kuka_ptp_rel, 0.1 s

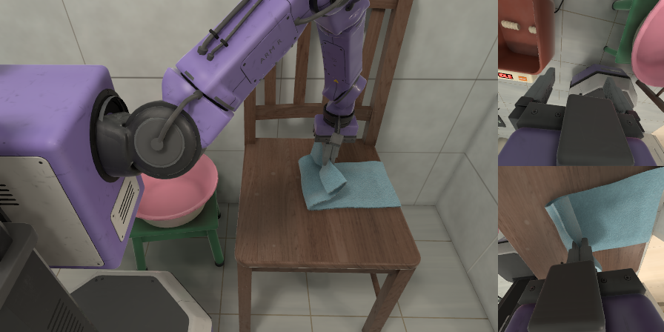R joints 149 40 -32 103 -12 -37 -20, 366 -549 550, -1 1 -100, 0 -100 -1, 5. L joints 112 48 35 123 66 59 -125, 380 222 488, 0 0 -100, 0 -100 0, 94. Torso joints 443. Camera -296 -363 1154, 72 2 -69, 2 -100 -1

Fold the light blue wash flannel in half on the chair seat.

R: PTP_REL {A1 -1.53, A2 1.75, A3 0.75, A4 -2.55, A5 -0.02, A6 -0.67, A7 -0.74}
R: GRIP(2.8)
